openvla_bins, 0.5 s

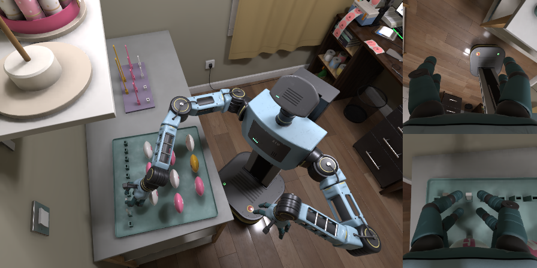R -303 274 1060, -63 51 59, -21 -84 50, 24, tips 19 -20 131, 19 20 131, -19 20 131, -19 -20 131. L 279 350 988, -3 51 86, -70 -63 35, 112, tips 19 66 131, 19 -66 131, -19 -66 131, -19 66 131. Base. Camera 1157, 3 -52 -86

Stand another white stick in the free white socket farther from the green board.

124 139 142 128 128 128 38 128 128 128 128 126 128 128 126 128 128 130 128 128 128 128 128 128 128 255 128 128 128 128 128 128 128 128 128 128 128 128 128 128 128
